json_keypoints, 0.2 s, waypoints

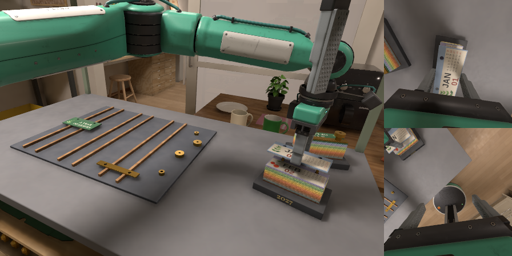R 498 -60 334, 0 0 -100, 0 -100 0, 110. L 724 127 117, 0 0 -100, -94 -35 0, 57. Base. Camera 269 -131 387, 48 76 -43, 86 -51 4
{"right": {"points": [497.8, -60.3, 454.2, 497.5, 4.6, 334.1, 497.5, -125.4, 334.2]}, "left": {"points": [724.3, 126.8, 236.7, 688.4, 113.2, 116.6, 760.5, 140.2, 116.7]}, "base": [0.0, 0.0, 0.000]}

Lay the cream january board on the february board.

{"right": {"points": [497.5, -59.9, 454.3, 497.4, 4.9, 334.1, 497.3, -125.1, 334.4]}, "left": {"points": [725.7, 124.4, 232.9, 694.8, 112.8, 112.9, 756.6, 135.9, 112.9]}, "base": [0.1, 0.0, 0.000]}
